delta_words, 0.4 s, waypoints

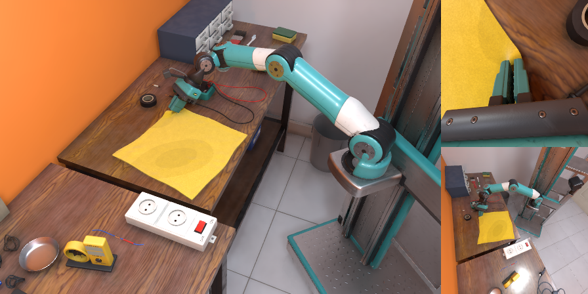R -168 857 1083, -57 73 -36, -53 0 85, 5. Camera 1632, 0 70 72, 100 1 0

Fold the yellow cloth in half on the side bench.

R right 27 up 53 near 16 tipaway 1 ccw 3 close 1
